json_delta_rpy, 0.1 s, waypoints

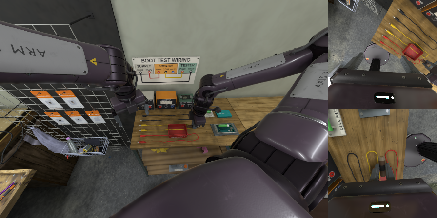R 335 -374 74, -1 0 -100, -88 47 1, 17. L 437 -78 237, 0 0 -100, 0 -100 0, 110. Base. Camera 122 -44 617, 57 -34 -75, -51 -86 0

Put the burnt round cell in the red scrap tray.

{"right": {"position": {"x": 26.0, "y": 44.8, "z": 0.9}, "rotation": {"roll": 0.0, "pitch": -0.1, "yaw": 0.3}, "grip": 0.00}, "left": {"position": {"x": 0.1, "y": 0.1, "z": -0.2}, "rotation": {"roll": -0.1, "pitch": 0.0, "yaw": 0.0}}}
